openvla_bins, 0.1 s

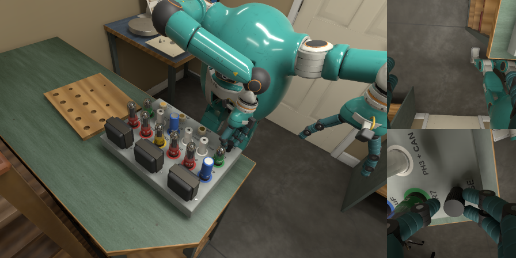R 121 48 738, -20 75 63, 75 -29 59, 26, tips 0 -22 146, 12 21 147, -12 21 147. L 333 50 522, -11 68 73, -79 -50 35, 126, tips 0 75 145, 12 -74 147, -12 -74 147. Base. Camera 650, 11 -68 -73

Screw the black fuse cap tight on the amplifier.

128 128 128 137 97 103 52 128 128 128 128 128 128 128 128 128 128 128 128 128 128 128 255 128 128 128 128 128 128 128 128 128 128 128 128
